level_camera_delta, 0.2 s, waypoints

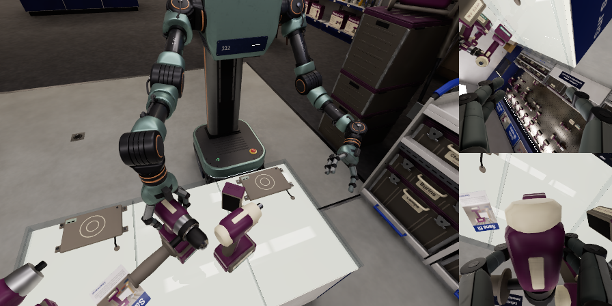R -144 548 302, 11 99 -10, 68 0 73, 58, tips 0 -40 146, 12 35 147, -12 35 147. L 427 621 494, -46 27 -85, 79 56 -25, 100, tips 0 59 145, 12 -58 147, -12 -58 147. Camera 746, 2 71 71, 100 -3 0

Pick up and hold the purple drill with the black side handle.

R500500500500500500496t500505500i500500500m500501500 L500500500500500500499t500500500i500500500m500500500
